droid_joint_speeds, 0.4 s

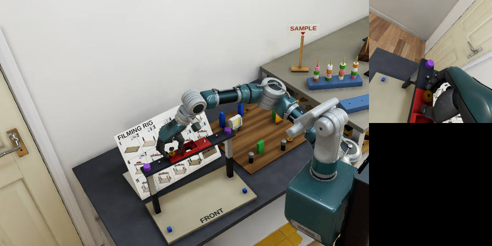R joints 108 10 -82 77 96 -69 15, 556 167 1055, 0 -1 -100, 57 82 -1, 32, tips 15 23 125, 23 70 125, 6 71 125, -10 40 66, -21 39 59. Torso joints 559. Base. Camera -286 852 2085, 57 -52 -64, -73 -67 -11

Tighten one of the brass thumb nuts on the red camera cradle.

[-0.25, -0.43, 0.48, -1.04, 0.64, -0.80, -2.35, 0.66, 0.000, 0.000, 0.000, 0.000, 0.000, 0.000, 0.000, 0.000, 0.000, 0.000, 0.000, 0.000, 0.000, 0.000, 0.000, 0.000, 0.000, 0.000, 0.000]
